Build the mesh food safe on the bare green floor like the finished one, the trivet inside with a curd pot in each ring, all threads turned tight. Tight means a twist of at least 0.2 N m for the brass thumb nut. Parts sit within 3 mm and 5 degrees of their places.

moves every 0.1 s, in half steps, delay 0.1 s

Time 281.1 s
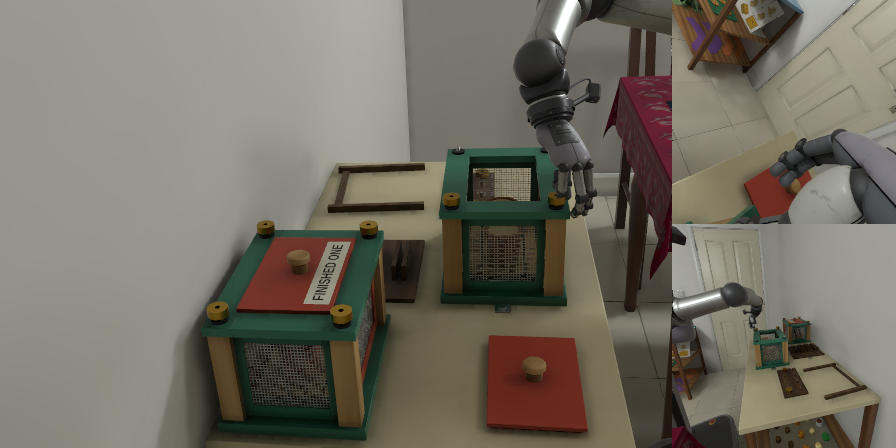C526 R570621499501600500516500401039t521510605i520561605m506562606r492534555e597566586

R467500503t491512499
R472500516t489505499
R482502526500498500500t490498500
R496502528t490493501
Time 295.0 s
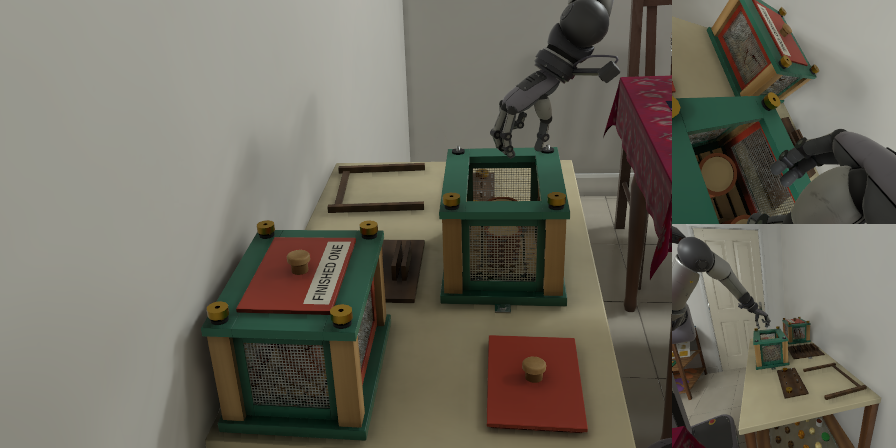C526 R561612536500600500403500476035t512515604i520563605m505563605r492534556e621538600

R482506585500452500500
R483506586501452502500
R483506586501454502500
R483508586501454502500
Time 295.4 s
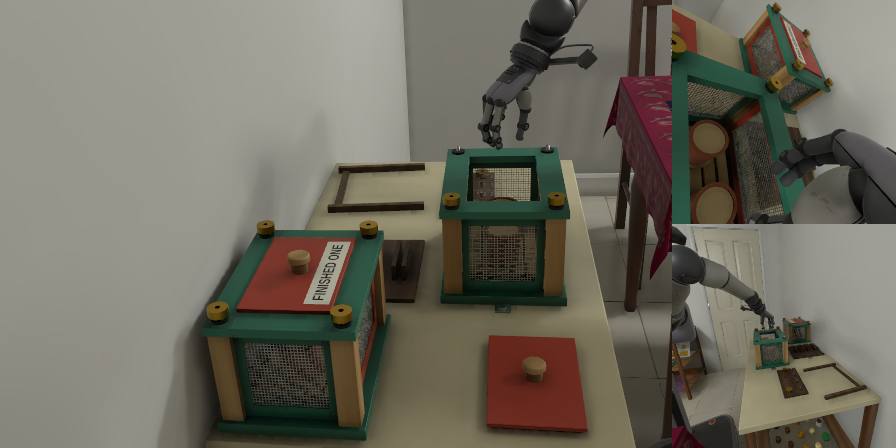C526 R558614553500600500415500447035t512515604i520563605m505563605r492534556e629551618

R482506585500452500500
R482506585500452500500
R482508585503452500500
R483512586503452500500
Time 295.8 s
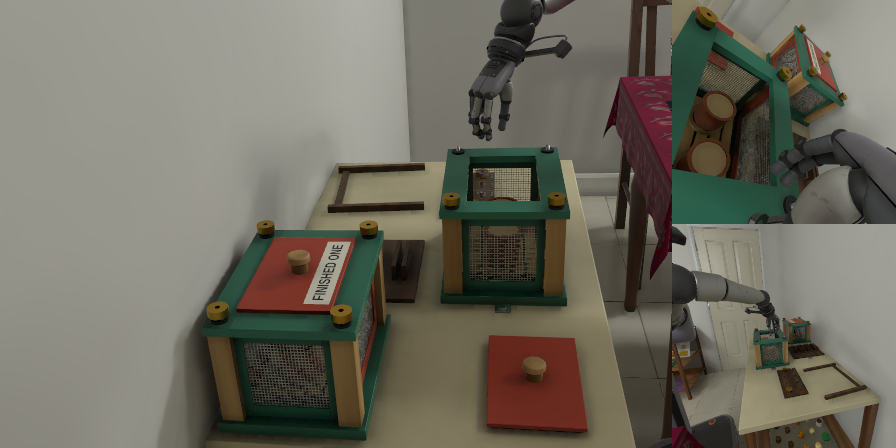C526 R555615566500600499430500428035t512515604i520563605m505563605r492534556e632560623

R482522585501452502500
R484548578500456500500
R486580567500462500500
R491608545501474502500
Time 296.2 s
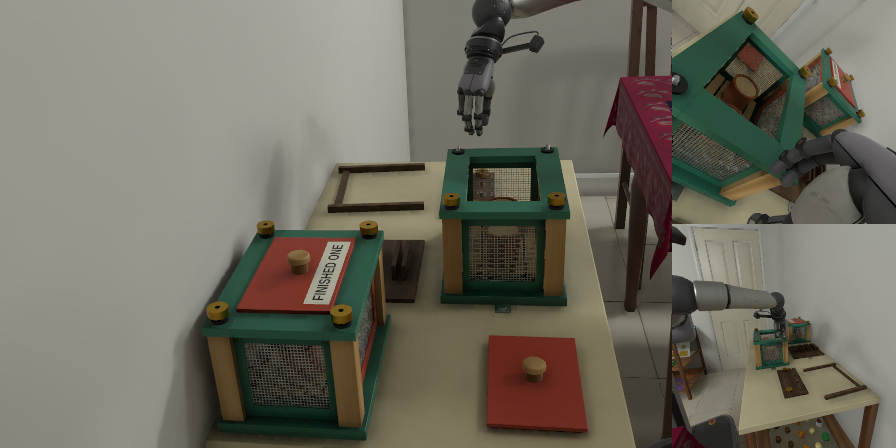C526 R552619582500600500453500412035t512515604i520563605m505563605r492534556e631566625

R496622524501486502500
R499622508e477542493
R500612500
R502588499
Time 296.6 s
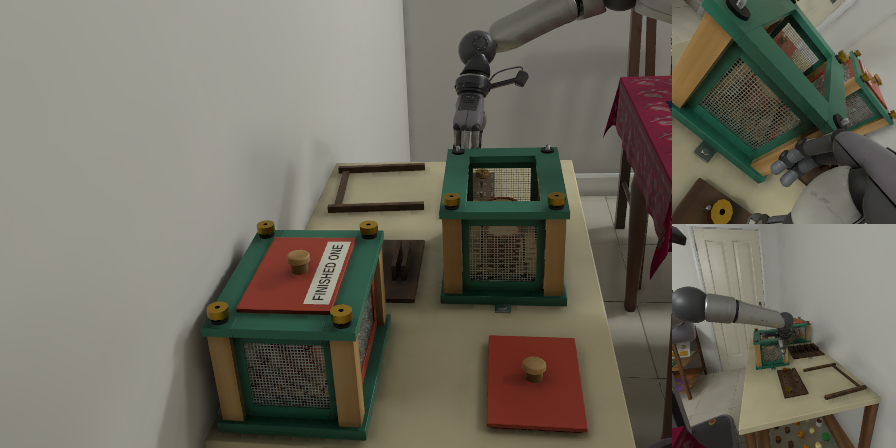C526 R551642588500600500463500407035t512515604i520563605m505563605r492534556e625575623

R502560499
R502530499
hold
R502502499
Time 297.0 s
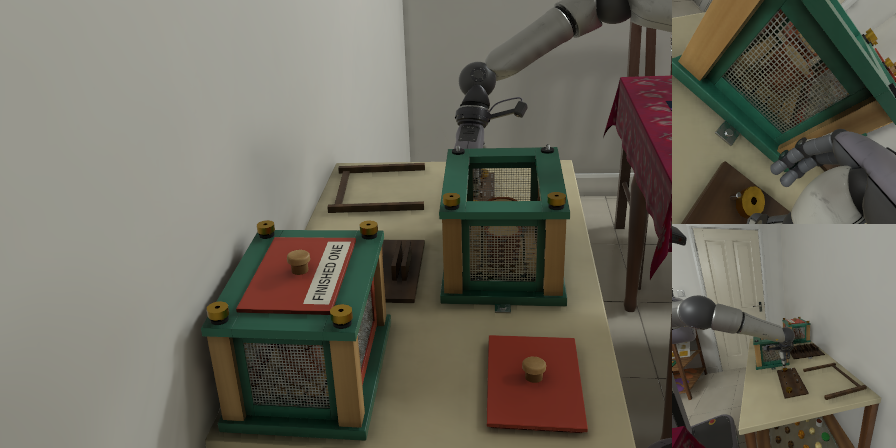C526 R551652588500600500463500407035t512515604i520563605m505563605r492534556e623577622

hold
hold
R498514497500498500500
R496530495
R496538495
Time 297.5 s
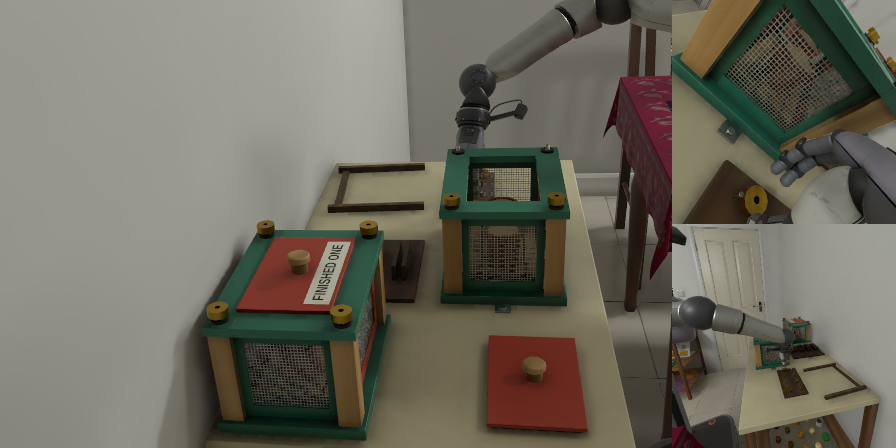C526 R550654588500600500464500407035t512515604i520563605m505563605r492534556e622578621

R498536497
R499524498
hold
hold
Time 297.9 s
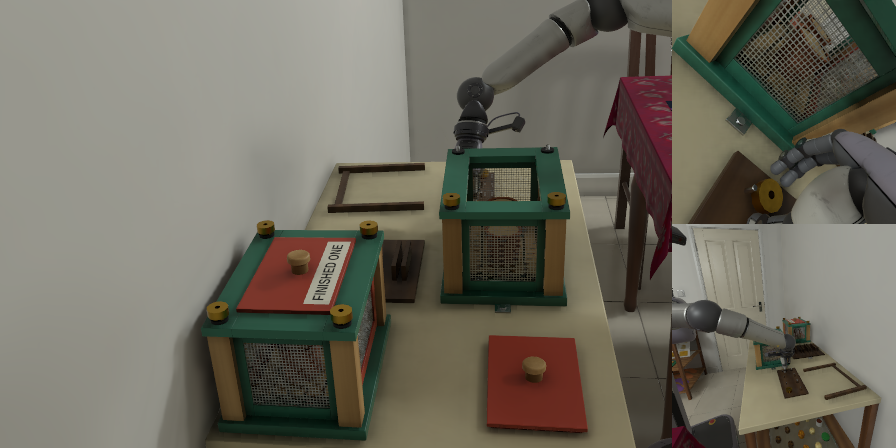C526 R550659587500600500464500407035t512515604i520563605m505563605r492534556e620580620

Rt500504500i500496500m500495500
Rt500505500i500495500
Rt500505500i500495500m500495500
Rt500504500i500495500m500495500
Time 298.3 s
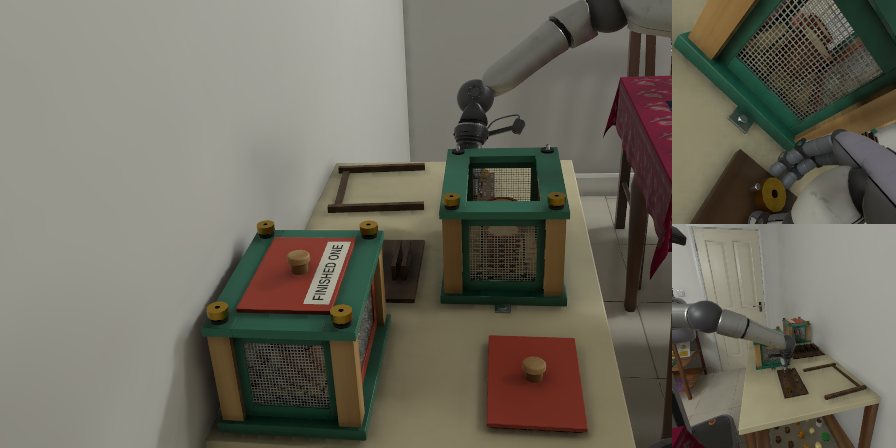C526 R550660587500600500464500407029t513518604i520560605m505560606r492534556e620581620

Rt500504500i500495500m501495500
Rt500504500i500495500m501495500
Rt500499500m500499500
Rt500504499i499498499m500498499r500500499
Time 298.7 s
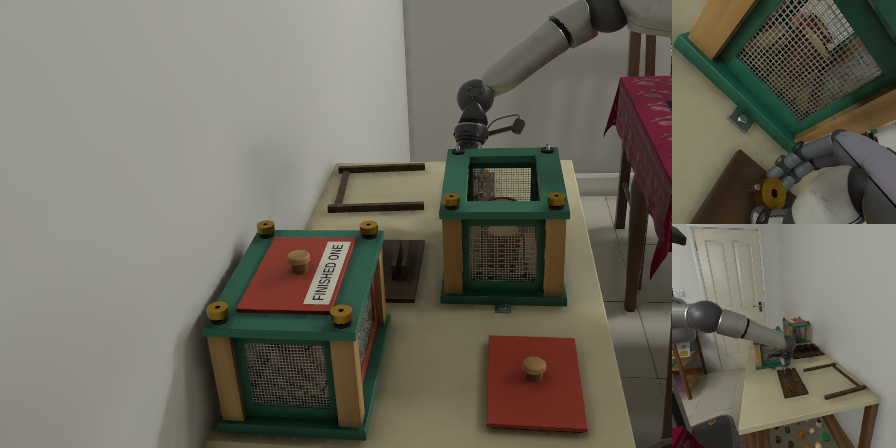C526 R550660587500600500464500407022t513521605i520555606m506555606r492534556e620580620

Rt501510498i499497499m499496498r500500497
Rt501512497i499497499m500495498
Rt501512497i499495499m500495498
Rr500500498
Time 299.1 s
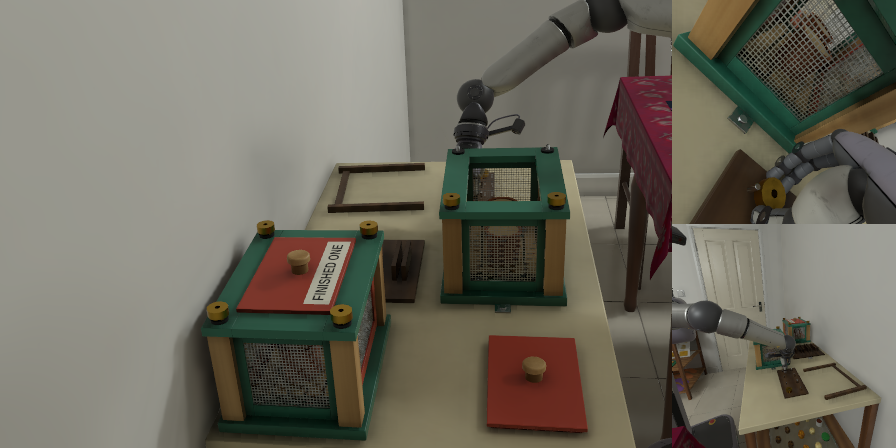C526 R550660587500600500464500407020t513522604i520555606m505554605r492534553e620580620

Rt501510498i499494498m500494498r500500498
Rr500500498
hold
Rr500500498
